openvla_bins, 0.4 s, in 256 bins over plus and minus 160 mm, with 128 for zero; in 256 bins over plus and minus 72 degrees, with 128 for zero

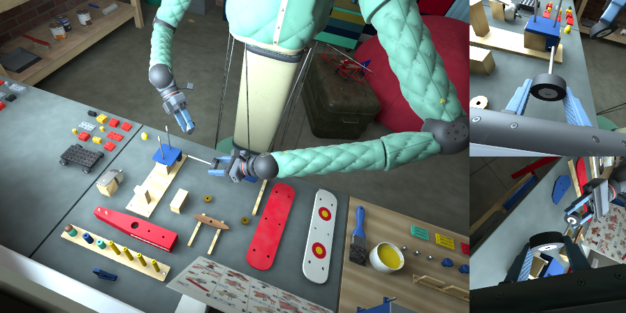R -180 -113 1007, 43 88 19, 54 -9 -84, 50. L -72 36 971, -85 2 52, 35 -72 60, 50. Base. Camera 854, 9 -62 -78

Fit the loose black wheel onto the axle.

87 125 136 140 154 134 93 109 134 143 128 128 128 93 128 128 128
